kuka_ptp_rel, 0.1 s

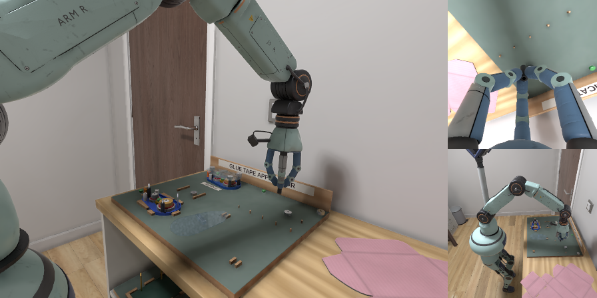R joints 12 39 81 2 55 -41, 563 -125 132, 0 0 -100, 88 47 0, 6, tips 0 -9 146, 11 6 146, -9 5 146. Torso joints 303. Base. Camera 15 -418 357, 72 66 -23, 68 -73 4

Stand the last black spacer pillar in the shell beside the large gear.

PTP_REL {A1 -1.72, A2 -2.07, A3 3.96, A4 -0.16, A5 -1.92, A6 1.78}
GRIP(0.0)
